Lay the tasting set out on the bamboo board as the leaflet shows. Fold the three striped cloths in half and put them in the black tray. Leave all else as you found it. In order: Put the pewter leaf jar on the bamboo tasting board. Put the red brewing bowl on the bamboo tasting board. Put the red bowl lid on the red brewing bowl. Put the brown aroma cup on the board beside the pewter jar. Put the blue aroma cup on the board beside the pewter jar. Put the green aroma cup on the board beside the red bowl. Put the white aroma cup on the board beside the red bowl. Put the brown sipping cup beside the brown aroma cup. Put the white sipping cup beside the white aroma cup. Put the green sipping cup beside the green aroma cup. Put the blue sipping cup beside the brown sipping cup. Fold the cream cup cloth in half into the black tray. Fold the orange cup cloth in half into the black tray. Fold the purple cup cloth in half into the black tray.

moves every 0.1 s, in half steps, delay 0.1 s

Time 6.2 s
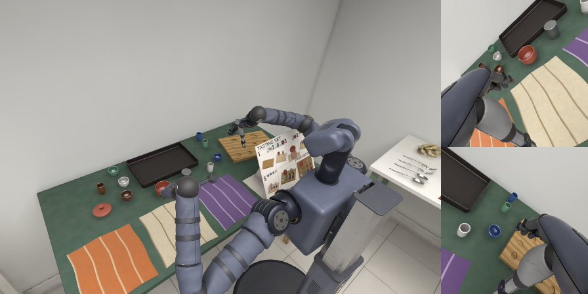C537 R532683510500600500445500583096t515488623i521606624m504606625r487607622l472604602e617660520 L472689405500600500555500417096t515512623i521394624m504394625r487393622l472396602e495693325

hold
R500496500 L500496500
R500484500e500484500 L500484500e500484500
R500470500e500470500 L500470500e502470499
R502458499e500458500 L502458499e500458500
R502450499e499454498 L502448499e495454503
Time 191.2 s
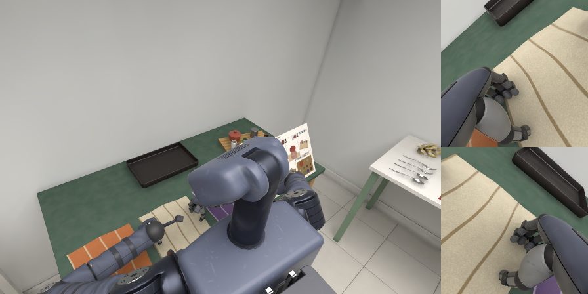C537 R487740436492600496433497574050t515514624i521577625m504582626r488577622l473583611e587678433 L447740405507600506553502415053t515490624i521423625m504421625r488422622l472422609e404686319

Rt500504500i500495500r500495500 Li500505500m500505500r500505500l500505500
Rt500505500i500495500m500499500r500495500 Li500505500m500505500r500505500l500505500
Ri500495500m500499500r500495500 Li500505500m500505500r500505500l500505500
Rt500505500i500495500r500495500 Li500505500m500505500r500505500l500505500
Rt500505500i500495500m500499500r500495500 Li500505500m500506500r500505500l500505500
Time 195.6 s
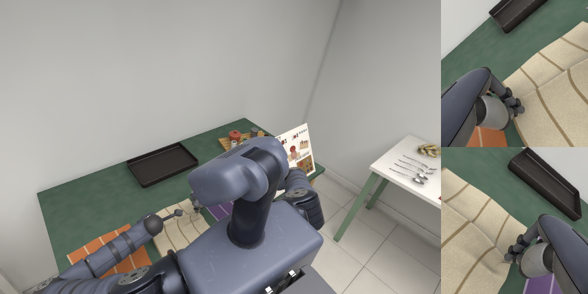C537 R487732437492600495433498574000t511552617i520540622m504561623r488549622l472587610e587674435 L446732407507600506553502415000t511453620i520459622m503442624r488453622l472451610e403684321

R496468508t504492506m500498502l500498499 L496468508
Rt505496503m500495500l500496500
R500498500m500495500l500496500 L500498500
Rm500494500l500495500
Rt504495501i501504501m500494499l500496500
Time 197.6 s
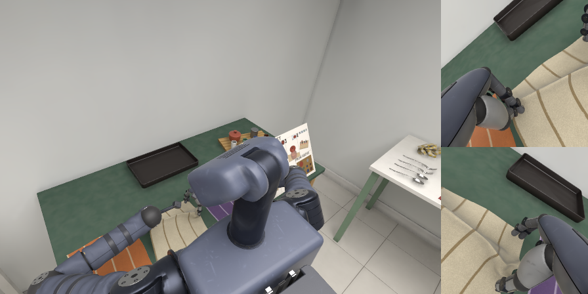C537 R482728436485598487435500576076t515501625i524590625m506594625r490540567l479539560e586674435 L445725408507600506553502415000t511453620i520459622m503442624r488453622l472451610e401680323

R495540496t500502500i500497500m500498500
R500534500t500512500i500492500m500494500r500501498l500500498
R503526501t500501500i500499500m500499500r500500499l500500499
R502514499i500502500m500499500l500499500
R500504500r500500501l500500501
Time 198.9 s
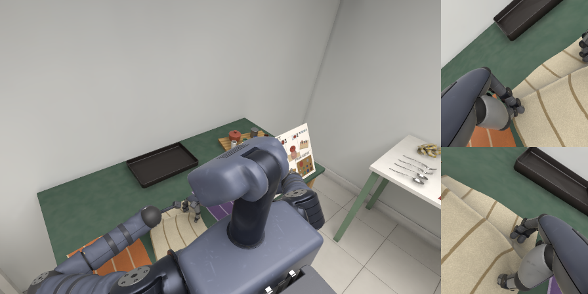C537 R481739434484598487435500576060t515508625i524583625m506584625r490540566l479539560e584679433 L445725408507600506553502415000t511453620i520459622m503442624r488453622l472451610e401680323

Rt500503500i500495500m500495500
Rt500503500i500495500m500495500
Rt500504500i500495500m500495500
Rt500504500i500495500m500495500
Rt500504500i500495500m500495500
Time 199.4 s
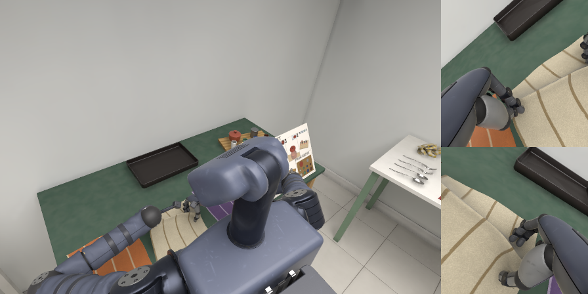C537 R481739434484598487435500576048t515513625i524576625m506576625r490540566l479539560e584679433 L445725408507600506553502415000t511453620i520459622m503442624r488453622l472451610e401680323

Rt500505500i500495500m500495500
Rt500505500i500495500m500495500
Rt500505500i500495500m500495500
Rt500505500i500495500m501495500
Rt500506500i500495500m501495500
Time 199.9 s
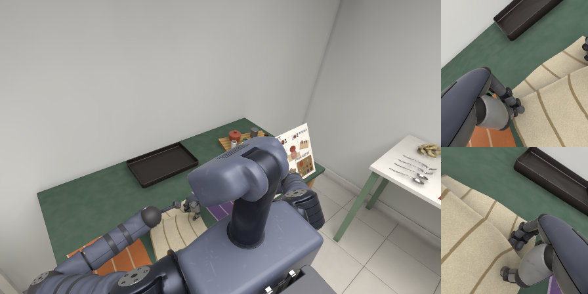C537 R481739434484598487435500576033t515520625i524568625m506568625r490540566l479539560e584679433 L445725408507600506553502415000t511453620i520459622m503442624r488453622l472451610e401680323

Rt500506500i500495500m500495500
Rt500506500i500495500m500495500
Rt500506500i500495500m500495500
Rt500506500i500494500m500495500
Rt500506500i500494500m500495500
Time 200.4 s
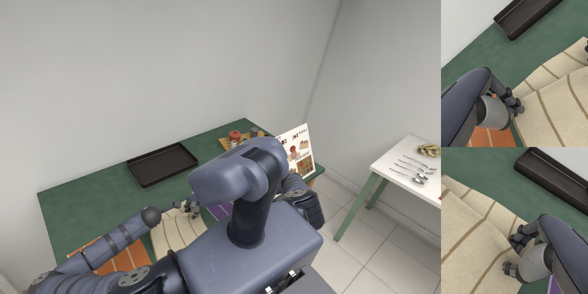C537 R481739434484598487435500576017t515529625i524560626m507560625r490540566l479539560e584679433 L445725408507600506553502415000t511453620i520459622m503442624r488453622l472451610e401680323

Rt500506500i500494500m500494500
Rt500506500i500494500m500494500
Rt500506499i500494499m500494499
Rt500507499i500493498m500494499
Rm500494500
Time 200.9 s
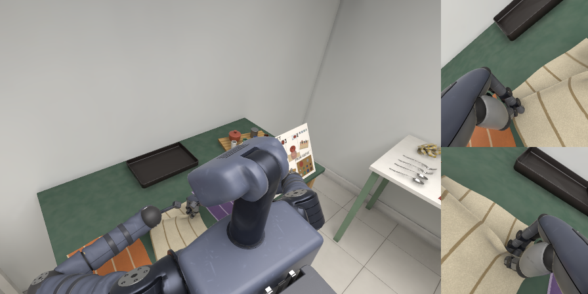C537 R481739434484598487435500576000t515537625i524551626m507552626r490540566l479539560e584679433 L445725408507600506553502415000t511453620i520459622m503442624r488453622l472451610e401680323

Rt500504499i499498499m500497499
Rt501517494i497493497m498492495r500500499l500500499
Rt503531486i495486494m497486491r500500497l500500497
Rt505541477i493480490m497480487l501500497
Rt506540478r500500497
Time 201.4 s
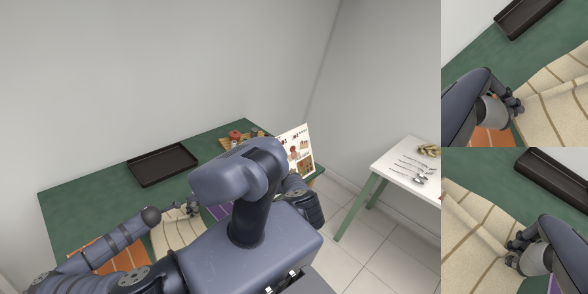C537 R481739434484598487435500576000t514538625i522550625m506550626r490540565l478539558e584679433 L445725408507600506553502415000t511453620i520459622m503442624r488453622l472451610e401680323

Ri496479489r500500497l501501498
Ri494480490l500500498
Rr500500497l500500498
Rr500500497l500500498
Rl500501498
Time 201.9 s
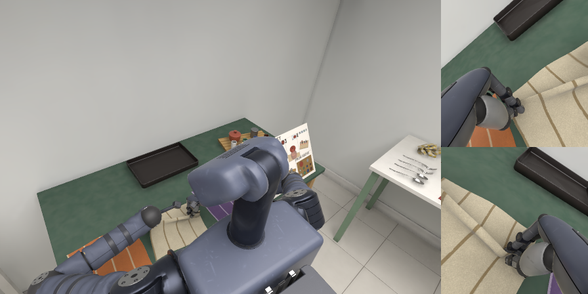C537 R481739434484598487435500576000t515539625i524548625m507549625r491540561l479540555e584679433 L445725408507600506553502415000t511453620i520459622m503442624r488453622l472451610e401680323

Rr499501498l500501498
Rl500501498
R500492500r500501498
R501482502r500501499l500501499
R501470502 L500498500
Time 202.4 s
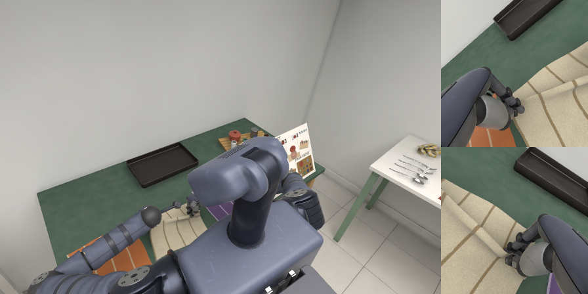C537 R481737434484598487435500576000t515539625i524548625m507549625r490541557l478541551e584679433 L445725408507600506553502415000t511453620i520459622m503442624r488453622l472451610e401680323

R499462503r500501499 L500496500
R499456506r500501499 L500492500
R499452506r500502499 L498488504
R496448508 L494478509
R491444516 L492464513
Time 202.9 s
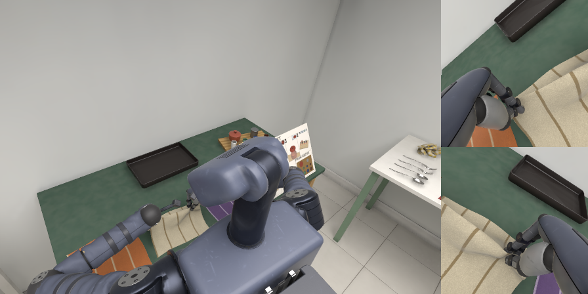C537 R481726435484598487435500576000t515539625i524548625m507549625r490543556l478542551e585674435 L445722409507600506553502415000t511453620i520459622m503442624r488453622l472451610e401680324

R487444521 L489456517
R484448523 L486452522
R488464518 L488464518
R496484508
hold
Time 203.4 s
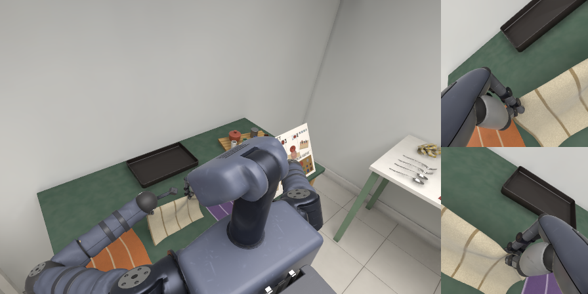C537 R478714440484598487435500576000t515539625i524548625m507549625r490543556l478542551e582668439 L442712414507600506553502415000t511453620i520459622m503442624r488453622l472451610e399675327

hold
hold
L500500500
hold
hold
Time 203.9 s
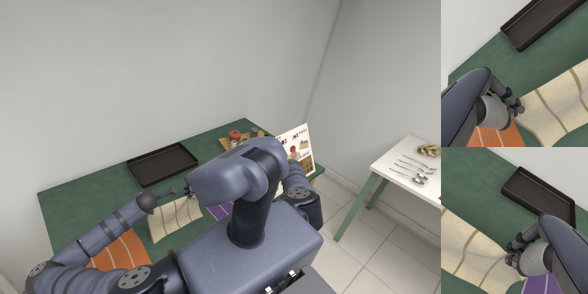C537 R478714440484598487435500576000t515539625i524548625m507549625r490543556l478542551e582668439 L442712414507600506553502415000t511453620i520459622m503442624r488453622l472451610e399675327

R502478506 L506478506
R506458513500498500500 L511458512500498500500
R512448525 L517448522500496500500e505474543
R520450537500496500500 L523450530500496500500e511476553
R525458548498494501500 L529458540500496500500
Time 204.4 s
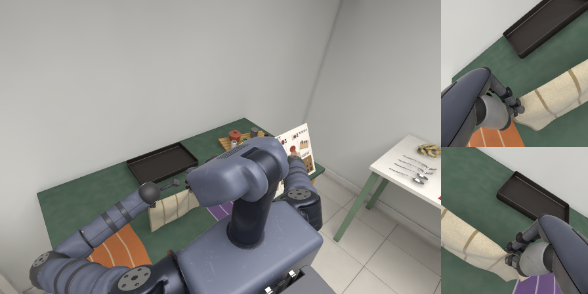C537 R479705444485598487434500575000t515539625i524548625m507549625r490543556l478542551e584664440 L444703417507600507554502416000t511453620i520459622m503442624r488453622l472451610e400672333

R529470555498494501500 L534470547500494500500
R526480553500494500500 L533480545500494500500
R524490547500494500500 L529490540500494500500
R519494535 L520496530
R511498524500498500500 L513498520500498500500
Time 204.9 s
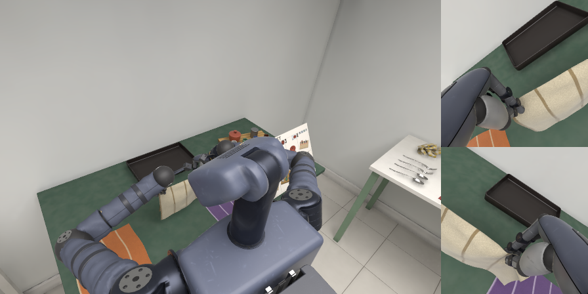C537 R487699458485598485430500571000t515539625i524548625m507549625r490543556l478542551e591658439 L453697429507600507558502419000t511452620i520459622m503442624r488453622l472451610e408670348

R505500511 L507500510
hold
hold
hold
hold
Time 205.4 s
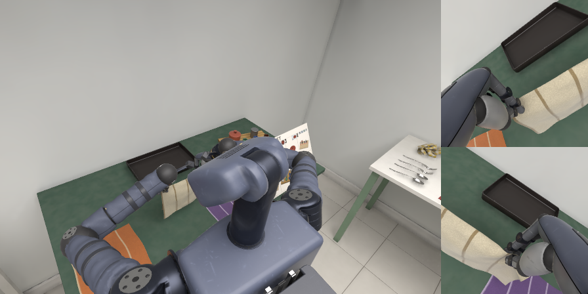C537 R488699460485598485429500571000t515539625i524548625m507549625r490543556l478542551e592657439 L454697431506600507559502419000t511452620i520459622m503442624r488453622l472451610e410670351

hold
hold
hold
R500498500
hold
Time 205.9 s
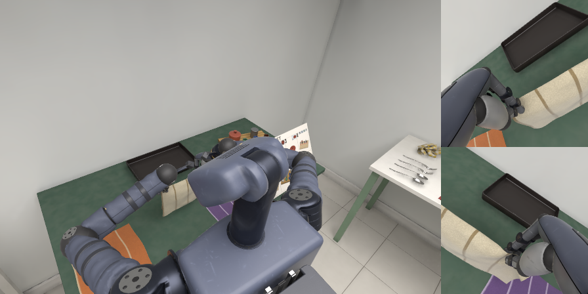C537 R488699460485598485429500571000t515539625i524548625m507549625r490543556l478542551e592657439 L454697431506600507559502419000t511452620i520459622m503442624r488453622l472451610e410670351

hold
hold
hold
hold
hold
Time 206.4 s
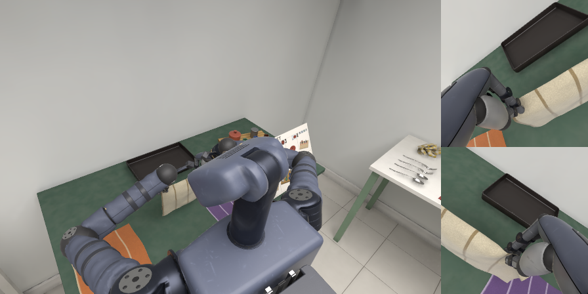C537 R488698460485598485429500571000t515539625i524548625m507549625r490543556l478542551e592657439 L454697431506600507559502419000t511452620i520459622m503442624r488453622l472451610e410670351

hold
hold
hold
hold
hold
hold
